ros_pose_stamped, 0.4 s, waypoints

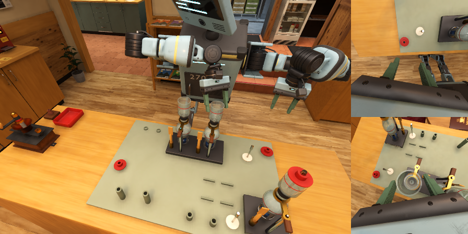R 433 71 296, 43 25 -87, 50 -87 0, 72. L 371 332 290, 0 0 -100, -27 -96 0, 52. Base. Camera 1006 38 750, -71 -18 -68, -24 97 -1
right_pose: {position: {x: 0.4333, y: 0.0708, z: 0.2962}, orientation: {x: -0.933, y: -0.250, z: -0.250, w: 0.068}}
right_gripper: {position: 0.0722}
left_pose: {position: {x: 0.3713, y: 0.3323, z: 0.2898}, orientation: {x: 0.990, y: -0.138, z: 0.002, w: 0.001}}
left_gripper: {position: 0.0522}
base: {forward: 0.0000, left: 0.0000, turn_left: 0.000}

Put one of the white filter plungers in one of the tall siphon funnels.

right_pose: {position: {x: 0.4330, y: 0.0703, z: 0.3317}, orientation: {x: -0.933, y: -0.250, z: -0.249, w: 0.068}}
left_pose: {position: {x: 0.3875, y: 0.3186, z: 0.2797}, orientation: {x: 0.995, y: -0.102, z: 0.001, w: 0.003}}
left_gripper: {position: 0.0302}
